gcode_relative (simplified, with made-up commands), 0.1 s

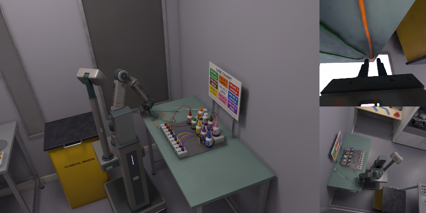R 290 -296 27, 70 10 -70, -13 99 1, 23. Base. Camera -1606 340 1295, 78 -33 -53, -44 -89 -9

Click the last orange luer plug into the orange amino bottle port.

G91 G1 X0.6 Y0.0 Z-3.6
